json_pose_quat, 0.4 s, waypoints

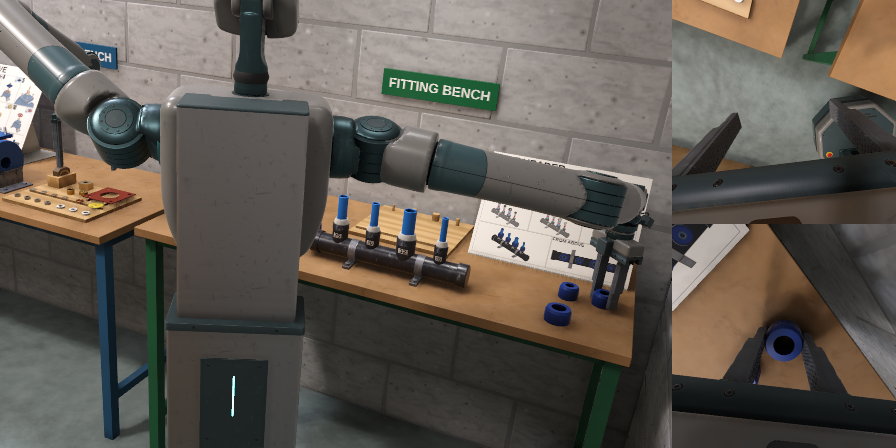R 225 -863 17, 0 0 -100, -97 -24 0, 50. L 569 447 179, 0 0 -100, 0 -100 0, 128. Base. Camera -1213 -61 717, 93 -9 -35, -6 -99 8
{"right": {"position": [0.225, -0.863, 0.017], "rotation": [0.001, -0.788, 0.616, 0.000], "gripper": 0.050}, "left": {"position": [0.569, 0.447, 0.179], "rotation": [0.000, -1.000, 0.000, 0.001], "gripper": 0.128}, "base": [0.000, 0.000, 0.000]}

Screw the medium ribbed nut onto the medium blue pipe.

{"right": {"position": [0.228, -0.853, 0.056], "rotation": [-0.001, -0.788, 0.616, 0.000], "gripper": 0.040}, "left": {"rotation": [0.000, -1.000, 0.000, 0.000]}}
